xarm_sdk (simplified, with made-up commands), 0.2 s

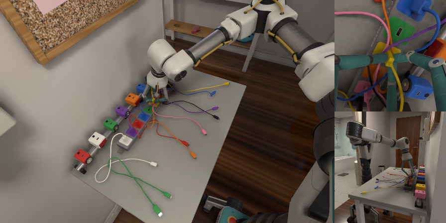R 627 -256 46, 27 -6 -96, 96 -4 27, 1, tips 0 -10 194, 4 4 199, -1 4 199. Base. Camera 277 201 681, 32 -53 -79, -88 -47 -4
arm.set_servo_cartesian([627.2, -256.5, 45.8, 164.2, 2.5, 86.6])
arm.set_gripper_position(4)
arm.move_thumb(0.0, -10.1, 194.3)
arm.move_index(4.4, 4.1, 198.6)
arm.move_middle(-1.3, 4.2, 198.8)
base.move(0.0, 0.0, 0.0)

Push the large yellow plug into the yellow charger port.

arm.set_servo_cartesian([627.4, -256.5, 41.4, 165.0, 2.5, 86.6])
arm.set_gripper_position(359)
arm.move_thumb(0.0, 22.9, 179.3)
arm.move_index(-44.6, -26.0, 162.6)
arm.move_middle(46.7, -26.8, 161.8)
base.move(-0.1, 0.2, 0.0)
